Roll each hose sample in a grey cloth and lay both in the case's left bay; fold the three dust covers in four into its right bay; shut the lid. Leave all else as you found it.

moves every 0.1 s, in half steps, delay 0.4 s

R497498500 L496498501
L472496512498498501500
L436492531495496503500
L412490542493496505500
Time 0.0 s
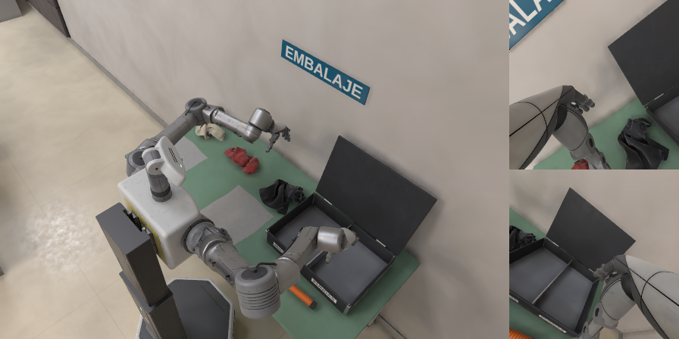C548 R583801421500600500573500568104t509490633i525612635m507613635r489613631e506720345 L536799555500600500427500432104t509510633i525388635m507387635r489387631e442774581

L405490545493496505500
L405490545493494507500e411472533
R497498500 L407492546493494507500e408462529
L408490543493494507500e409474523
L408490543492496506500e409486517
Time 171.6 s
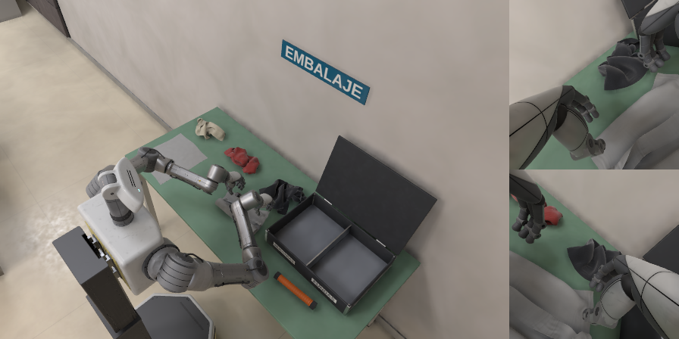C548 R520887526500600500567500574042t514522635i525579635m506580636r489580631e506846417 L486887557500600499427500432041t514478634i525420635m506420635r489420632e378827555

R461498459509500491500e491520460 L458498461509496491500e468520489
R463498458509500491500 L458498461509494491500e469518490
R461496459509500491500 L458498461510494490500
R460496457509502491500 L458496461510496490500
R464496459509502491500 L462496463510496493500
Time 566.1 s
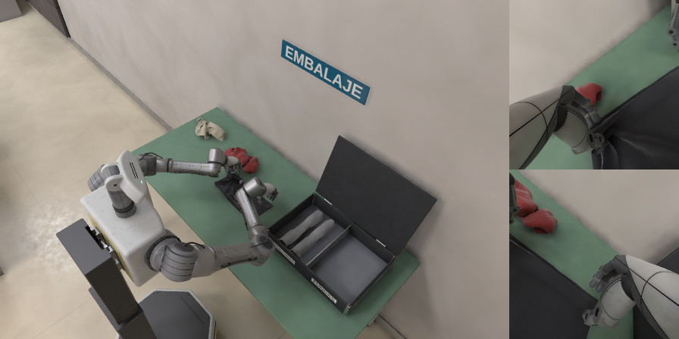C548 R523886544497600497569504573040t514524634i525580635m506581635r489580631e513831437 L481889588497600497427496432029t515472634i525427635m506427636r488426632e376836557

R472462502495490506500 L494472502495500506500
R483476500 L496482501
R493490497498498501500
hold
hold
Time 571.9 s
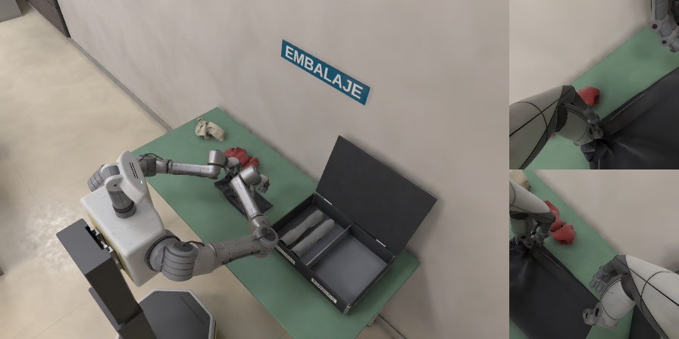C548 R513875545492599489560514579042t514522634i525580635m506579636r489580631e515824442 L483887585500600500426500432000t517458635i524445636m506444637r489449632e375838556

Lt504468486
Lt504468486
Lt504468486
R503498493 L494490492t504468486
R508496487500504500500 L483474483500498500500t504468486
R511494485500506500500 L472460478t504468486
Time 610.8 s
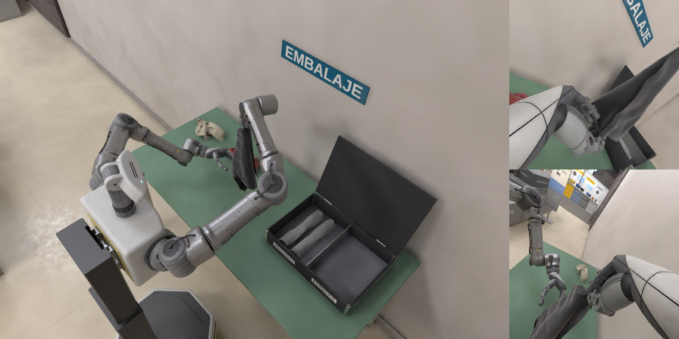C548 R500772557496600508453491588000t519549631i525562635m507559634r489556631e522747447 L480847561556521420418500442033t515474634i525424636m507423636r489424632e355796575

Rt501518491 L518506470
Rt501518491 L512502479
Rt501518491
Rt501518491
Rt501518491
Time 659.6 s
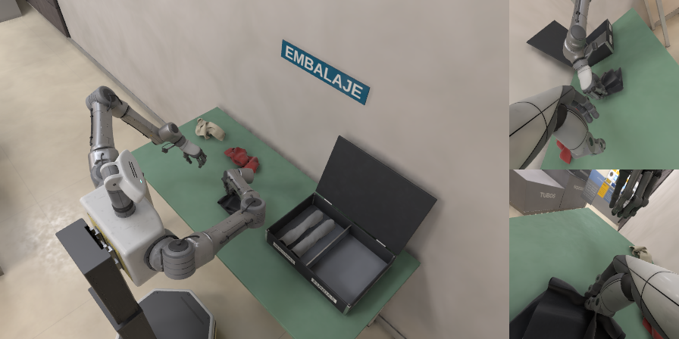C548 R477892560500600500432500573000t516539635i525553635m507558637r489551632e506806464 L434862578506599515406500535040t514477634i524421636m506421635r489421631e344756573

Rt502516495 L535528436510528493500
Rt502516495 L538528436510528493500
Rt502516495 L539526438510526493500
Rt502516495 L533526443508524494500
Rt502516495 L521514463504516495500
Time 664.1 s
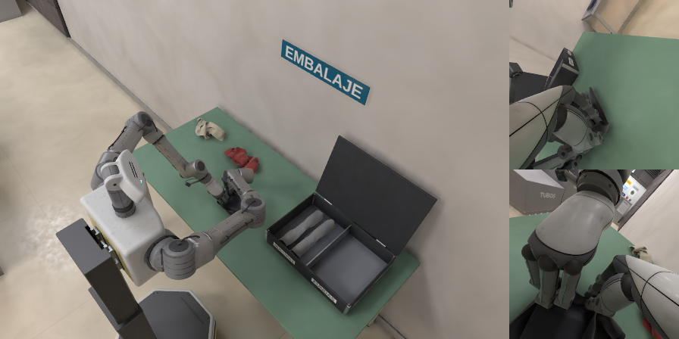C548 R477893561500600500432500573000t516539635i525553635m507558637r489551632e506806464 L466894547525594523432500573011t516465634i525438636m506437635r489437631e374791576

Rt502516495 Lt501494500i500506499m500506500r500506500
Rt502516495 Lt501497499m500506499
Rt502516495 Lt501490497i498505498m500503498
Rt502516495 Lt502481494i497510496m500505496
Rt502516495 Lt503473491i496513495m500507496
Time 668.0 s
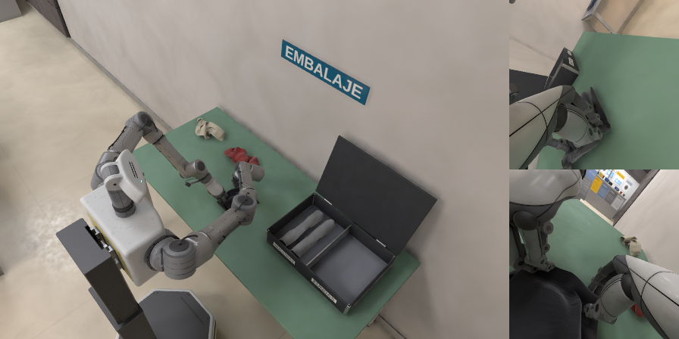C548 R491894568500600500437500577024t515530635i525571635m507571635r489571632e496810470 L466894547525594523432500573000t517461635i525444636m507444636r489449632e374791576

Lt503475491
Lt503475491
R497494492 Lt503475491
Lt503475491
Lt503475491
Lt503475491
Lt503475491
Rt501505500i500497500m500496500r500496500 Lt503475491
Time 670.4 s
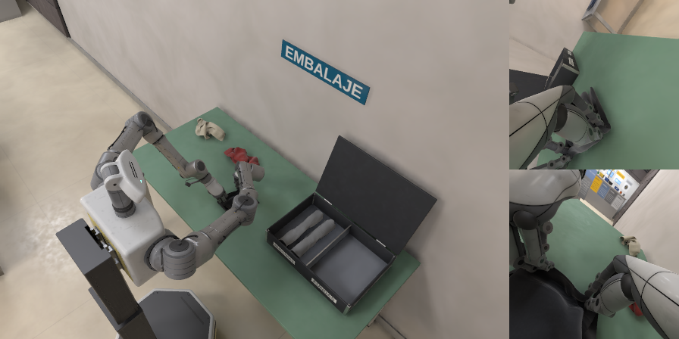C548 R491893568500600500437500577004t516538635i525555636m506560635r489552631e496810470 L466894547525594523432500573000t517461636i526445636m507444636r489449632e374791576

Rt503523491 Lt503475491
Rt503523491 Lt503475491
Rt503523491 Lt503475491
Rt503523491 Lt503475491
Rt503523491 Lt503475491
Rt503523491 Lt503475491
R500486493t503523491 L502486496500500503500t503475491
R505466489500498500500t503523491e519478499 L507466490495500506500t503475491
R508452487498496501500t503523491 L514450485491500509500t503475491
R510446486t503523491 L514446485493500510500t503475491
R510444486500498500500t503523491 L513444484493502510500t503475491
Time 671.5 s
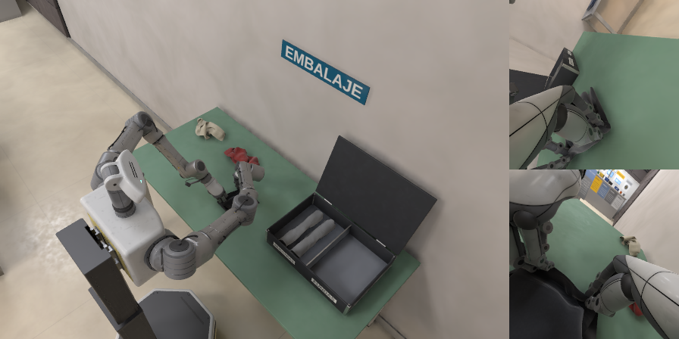C548 R491893568500600500437500577002t517540635i525556636m507560635r489552631e497809469 L466893547524594523432500573000t517461636i526445636m507444637r489449632e375789576

R510440486t503523491 L513442484491502509500t503475491
R510436483500498500500t503523491 L514440485493500507500t503475491
R510434483t503523491e526460489 L513438484495500506500t503475491
R513436484501498502500t503523491e524460488 L513436484495500506500t503475491
R513436484t503523491 L513436484495500506500t503475491
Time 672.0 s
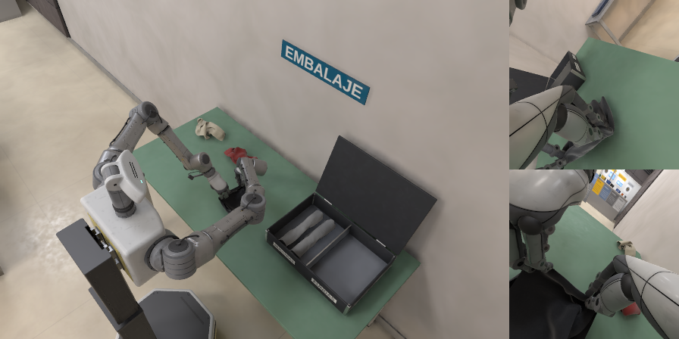C548 R493879565500600500435500576002t517540635i525556636m507560635r489552631e507800465 L469879544517597515432500574000t517461636i526445636m507444637r489449632e383772575

R513438484498498501500t503523491 L513438484494500509500t503475491
R513436484t503523491 L513438484494500509500t503475491
R513438484500498500500t503523491 L513438484495500506500t503475491
R513436484t503523491 L513438484495500506500t503475491
R513436484500498500500t503523491e510466493 L513438484495500506500t503475491
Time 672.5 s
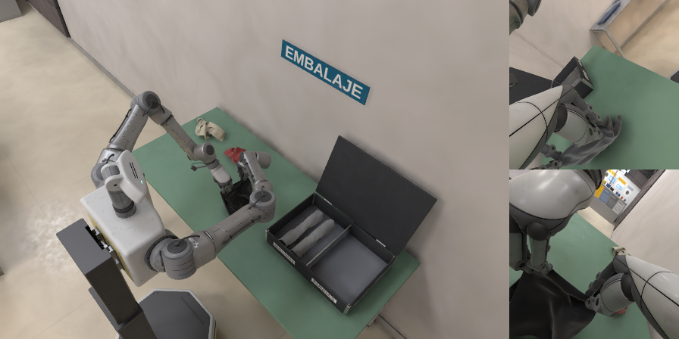C548 R497862562500600500433500575002t517541635i525556636m507560635r489552631e516789460 L473862540510599510432500574000t517461636i526445636m507444636r489449632e389755571

R514436485t503523491e507464495 L513438484495500506500t503475491
R511450487t503523491 L510452486496500505500t503475491e510472486
Rt502523491 L503478490t503475491e505496494
R502494499t502523491 L499496498498500501500t503475491e504504499
Rt502523491 Lt503475491
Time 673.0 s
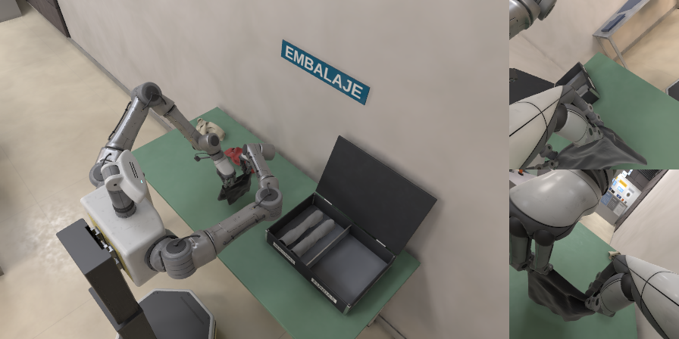C548 R500845558500600500432500574002t517541635i525556636m507560635r489552631e520778455 L476845536505600505432500574000t517461636i526445636m507444636r489449632e393739566

Rt502523491 L498500497t503475491
Rt502523491 Lt503475490
Rt502523491 Lt503475490
Rt502523491 Lt503475491
Rt502523491 Lt503475491
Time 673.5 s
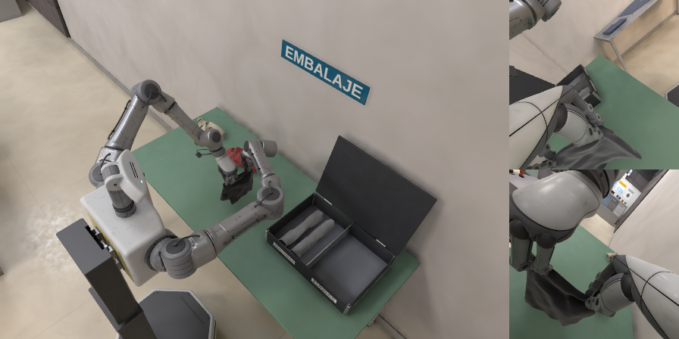C548 R501843558500600499432500574002t517541635i525556636m507560635r489552631e521777455 L477843536504600503432500574000t517461636i526445636m507444636r489449632e393738565

Rt502523491 Lt503475491
Rt502523491 Lt503475491
Rt502523491 Lt503475491
Rt502523491 Lt503475491
Rt502523491 Lt503475491
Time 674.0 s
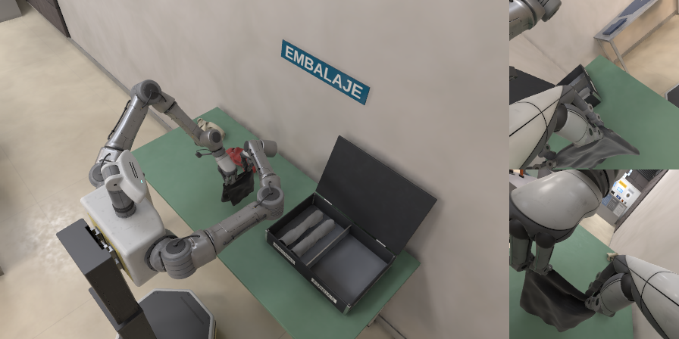C548 R501843558500600499432500574002t517541635i525556636m507560635r489552631e521777455 L477843535504600504432500574000t517461636i526445636m507444636r489449632e393738565

Rt502523491 Lt503475491
Rt502523491 Lt503475491
Rt502523491 Lt503475491
Rt502523491 Lt503475491
Rt502523491 Lt503475491
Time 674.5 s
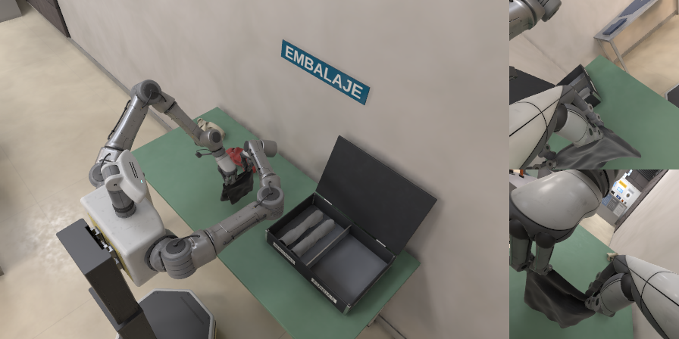C548 R501843558500600499432500574002t517541635i525556636m507560635r489552631e521777455 L477843535504600504432500574000t517461636i526445636m507444636r489449632e393738565

Rt502523491 Lt503475490
Rt502523491 Lt503475490
Rt502523491 Lt503475491
Rt502523491 Lt503475491
Rt502523491 Lt503475491
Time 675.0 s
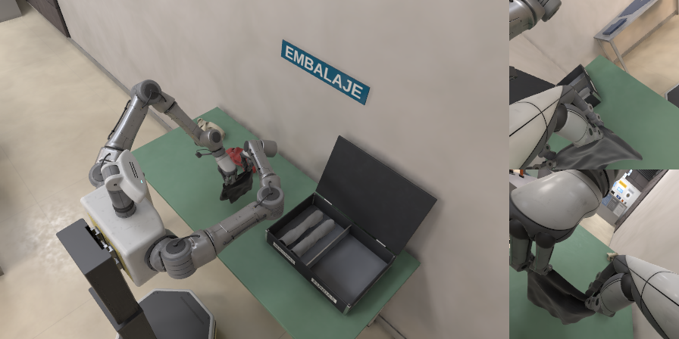C548 R501843558500600499432500574002t517541635i525556636m507560635r489552631e521777455 L477843535504600504432500574000t517461636i526445636m507444636r489449632e393738565

Rt502523491 Lt503475491
Rt502523491 Lt503475491
Rt502523491 Lt503475491
Rt502523491 Lt503475491
Rt502523491 Lt503475491
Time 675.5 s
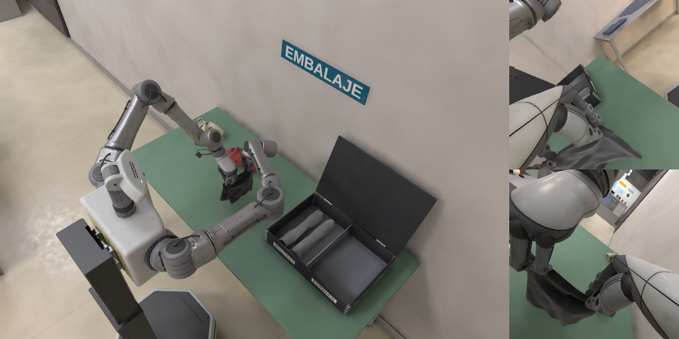C548 R501843558500600499432500574002t517541635i525556636m507560635r489552631e521777455 L477843535504600504432500574000t517461635i526445636m507444636r489449632e393738565

Rt502523491 Lt503475491
R504490495t502523491 L504490495t503475491
R516472488502500499500t502523491 L515472490t503475491
R527456486503498498500t502523491 L526456484502500499500t503475491
R532450482503498498500t502523491 L531450481t503475491
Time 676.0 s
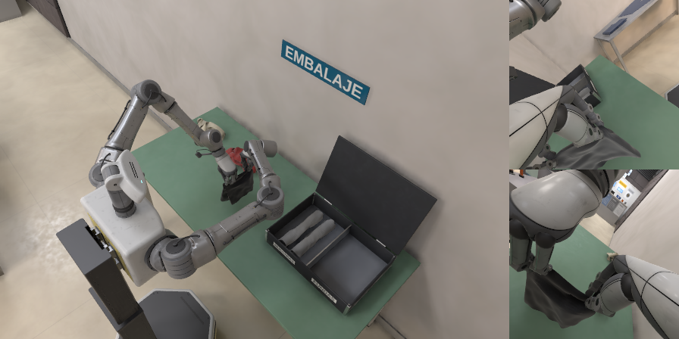C548 R501843558500600499432500574002t517541635i525556636m507560635r489552631e521777455 L477843535504600504432500574000t517461636i526445636m507444636r489449632e393738565

R531448481503500498500t502523491e508472487 L529448482502498499500t503475491
R530448484502500496500t502523491e505470487 L530450484t503475491
R532456480t502523491 L534458479502500499500t503475491
R546472468502500499500t502523491 L544474469t503475491
R556488458t502523491 L553490457t503475491
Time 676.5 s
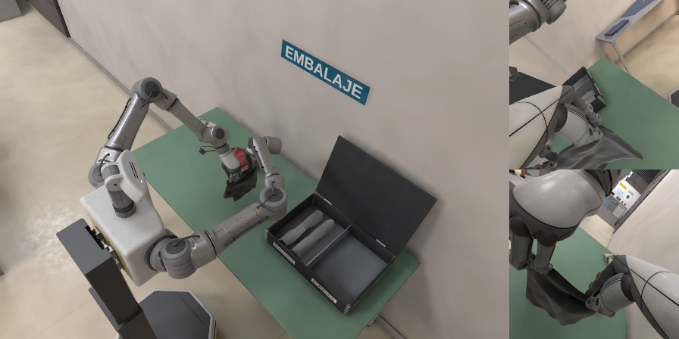C548 R507832555501600502432500573002t517541635i525556636m507560635r489552631e524771450 L484832532504600505432500573000t517461636i526445636m507444636r489449632e397730560

R561496455t502523491 L558496454t503475491
R561498455t502523491e515504472 L560496453t503475490
R558496454t502523491 L557494452t503475490
R556492455t502523491 L554494455t503475491
R556494455t502523491 L554494455t503475491
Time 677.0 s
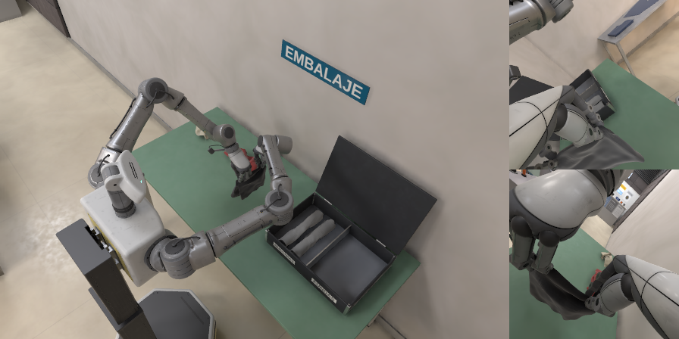C548 R520826546503600503432500573002t517541635i525556636m507560635r489552631e529769441 L497826524504600505432499573000t517461636i526445636m507444636r489449632e408727553

R556496455t502523491 L555496454t503475491
R558496454t502523491e508502480 L556496455t503475491
R558494457t502523491 L556496455t503475491
R558494457t502523491 L555496454t503475491
R555496456t502523491 L554496455t503475491
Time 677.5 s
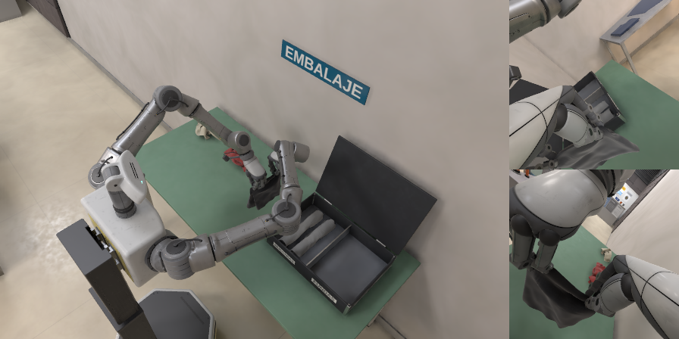C548 R536825534502600503432499573002t517541635i525556636m507560635r489552631e534770432 L513825512504600505432499573000t517461635i526445636m507444636r489449632e422728543

R556496455t502523491 L553496457t503475491
R547496462t502523491e503502500 L545496463t503475491
R523498481t502523491 L522498479t503475491
Rt502523491 Lt503475491
R494496502t502523491 L492498503t503475491
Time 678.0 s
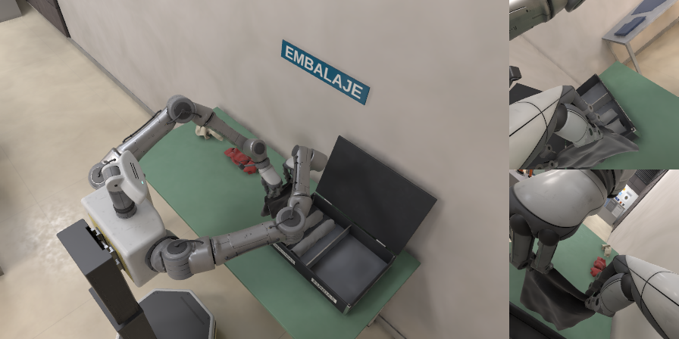C548 R553824522502600503432499573002t517541635i525556636m507560635r489552631e537771425 L529824500504600505432499573000t517461636i526445636m507444636r489449632e436732530

Rt502523491 L492498503499500498500t503475491
Rt502523491 Lt503475491
Rt502523491 Lt503475490 B500498500
Rt502523491 Lt503475490 B500493500
Rt502523491 Lt503475491 B500485500
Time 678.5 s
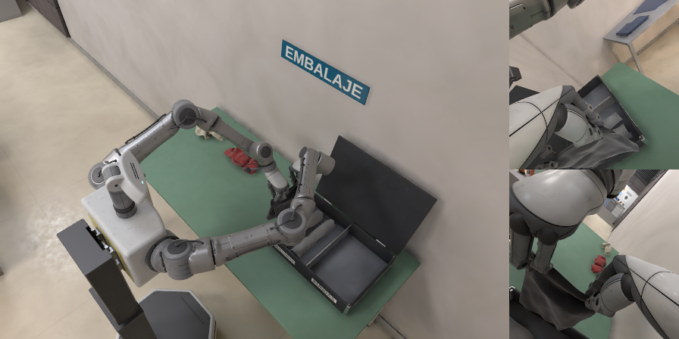C548 R556824520502600503432500573002t517541635i525556636m507560635r489552631e537770424 L532824498505600505432500573000t517461636i526445636m507444636r489449632e438733528

Rt502523491 Lt503475491 B500477500
Rt502523491 Lt503475491 B500470500
Rt502523491 Lt503475491 B499463500
Rt502523491 Lt503475491 B499456500
Rt502523491 Lt503475491 B500451500
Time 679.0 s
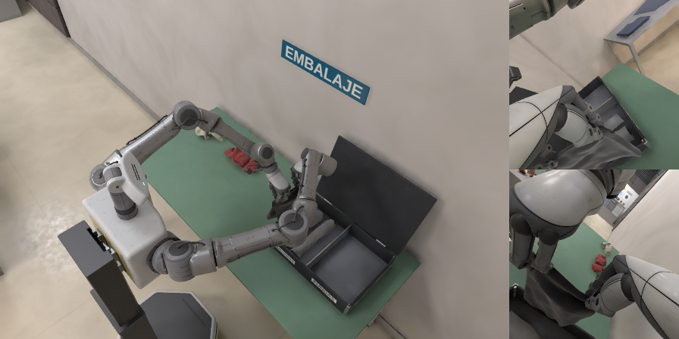C548 R560824516503600502432500573002t517541635i525556636m507560635r489552631e541770419 L536824494505600505432500573000t517461635i526445636m507444636r489449632e442733524

Rt502523491 Lt503475491 B500447500
Rt502523491 Lt503475491 B499443500
Rt502523491 Lt503475491 B499439500
Rt502523491 Lt503475491 B500437500
Rt502523491 Lt503475491 B500437499
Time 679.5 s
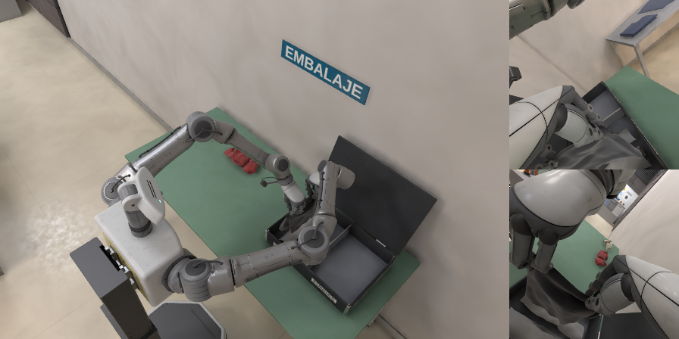C548 R577824497503600503432500573002t517541635i525556636m507560635r489552631e558770401 L553824475505600505432500573000t517461635i526445636m507444636r489449632e459733505

Rt502523491 Lt503475491 B499437499
Rt502523491 Lt503475491 B499437500
Rt502523491 Lt503475490 B499440500
Rt502523491 Lt503475490 B500443500
Rt502523491 Lt503475491 B500446500
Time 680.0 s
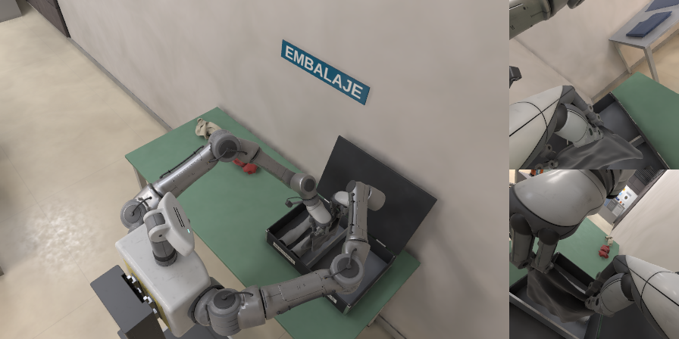C548 R601824472502600503432500573002t517541635i525556636m507560635r489552631e581770376 L577824449505600505432500573000t517461636i526445636m507444636r489449632e483733480

Rt502523491 Lt503475491 B500451500
Rt502523491 Lt503475491 B499457500
Rt502523491 Lt503475491 B499463500
Rt502523491 Lt503475491 B500470500
Rt502523491 Lt503475491 B500477500
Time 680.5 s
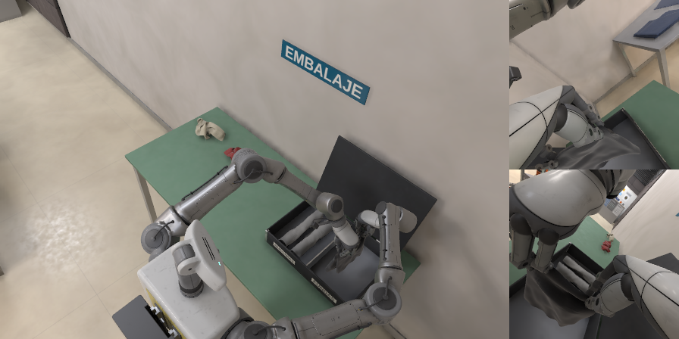C548 R622824449502600503432500573002t517541635i525556636m507560635r489552631e602770354 L598824427505600505432500573000t517461635i526445636m507444636r489449632e503733458

R495498503t502523491 Lt503475491 B500485500
Rt502523491 Lt503475491 B500493500
Rt502523491 Lt503475491
Rt502523491 Lt503475491
Rt502523491 Lt503475491
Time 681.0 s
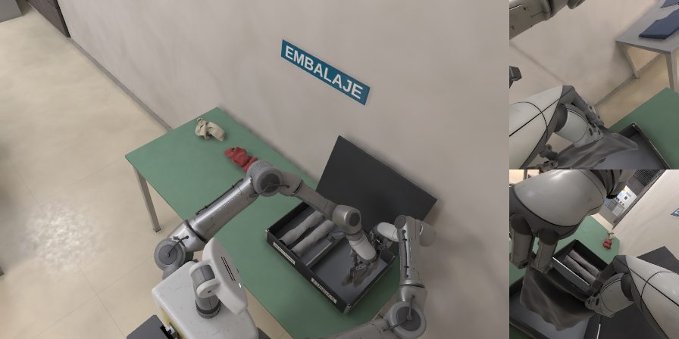C548 R632824438502600503432499573002t517541635i525556636m507560635r489552631e612770343 L608824416505600505432500573000t517461635i526445636m507444636r489449632e513733447

Rt502523491 Lt503475491
Rt502523491 Lt503475491
Rt502523491 Lt503475490
Rt502523491 Lt503475490
Rt502523491 Lt503475491
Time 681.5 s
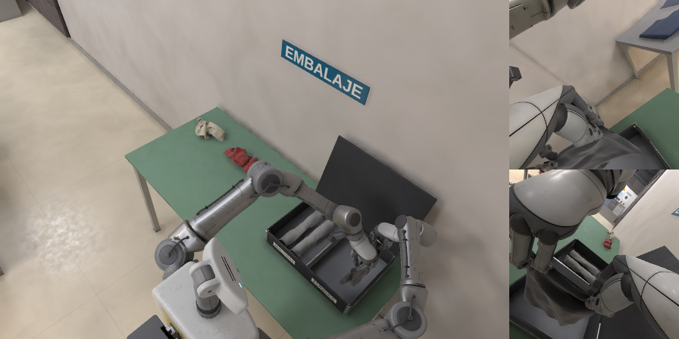C548 R632824438503600503432500573002t517541635i525556636m507560635r489552631e612770342 L608824416505600505432500573000t517461636i526445636m507444636r489449632e514733446

Rt502523491 Lt503475491
Rt502523491 Lt503475491
R496498498t502523491 Lt503475491
Rt502523491 L497498500t503475491
Rt502523491 Lt503475491
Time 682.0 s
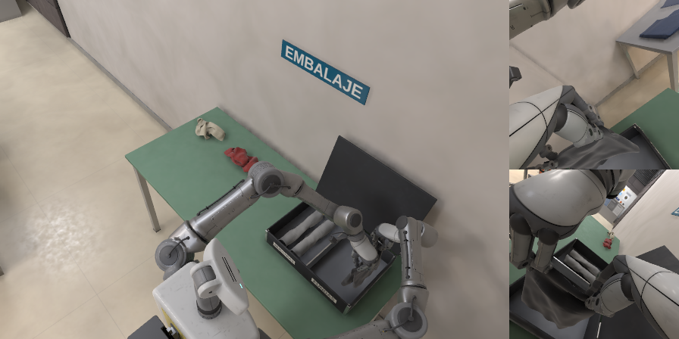C548 R632824438502600503432500573002t517541635i525556636m507560635r489552631e612770342 L608824416505600505432500573000t517461635i526445636m507444636r489449632e514733446

Rt502523491 Lt503475491
Rt502523491 Lt503475491
Rt502523491 Lt503475491
Rt502523491 Lt503475491
Rt502523491 Lt503475491
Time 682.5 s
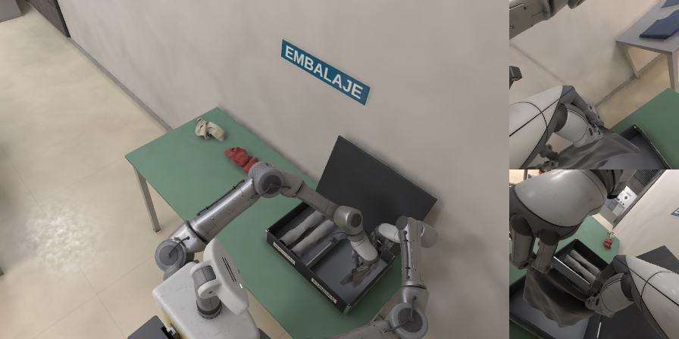C548 R632824438502600503432500573002t517541635i525556636m507560635r489552631e612770342 L608824416505600505432500573000t517461635i526445636m507444636r489449632e514733446

R497498500t502523491 Lt503475491
R497506500t502523491e496514512 L494508499t503475491e504518499
R496522501t502523491e496530512 L494522499t503475491e504534499
R496538501t502523491e496544512 L497538500t503475491e504548499
R497546500t502523491e496550512 L498548501t503475490e507556500
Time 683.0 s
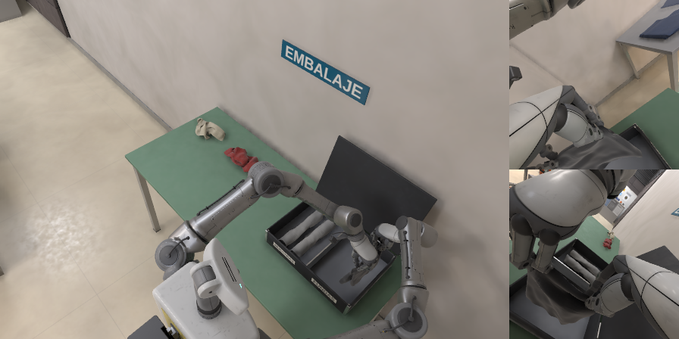C548 R632824438502600503432500573002t517541635i525556636m507560635r489552631e612770342 L608824416505600505432500573000t517461636i526445636m507444636r489449632e514733446

R497552500t502523491e498554511 L496552501t503475490e507558503
R497544500t502523491e496550512 L494544499t503475491e506552501
R496538498t502523491e496546512 L494538499t503475491e504548499
R496536498t502523491e496544512 L496536498t503475491e504548499
R496534501t502523491e496542512 L496534498t503475491e504548499
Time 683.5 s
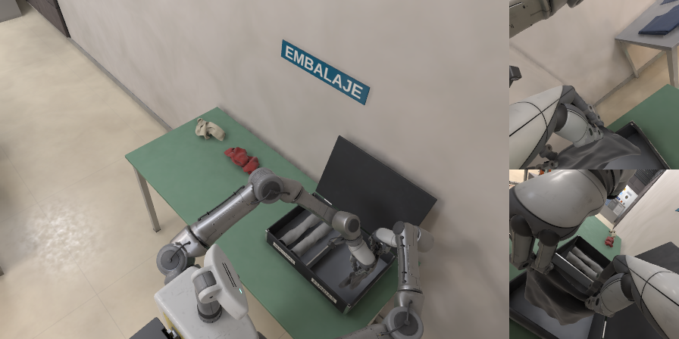C548 R632836438502600503432500573002t517541635i525556636m507560635r489552631e612781342 L608835416505600505432500573000t517461635i526445636m507444636r489449632e514744447

R496536501t502523491e496544512 L497536500t503475491e504548499
R497530500t502523491e496542512 L496530501t503475491e503544498
R497518500t502523491e496530512 L496518501t503475491e502532496
Rt502523491 Lt503475491
Rt502523491 Lt503475491
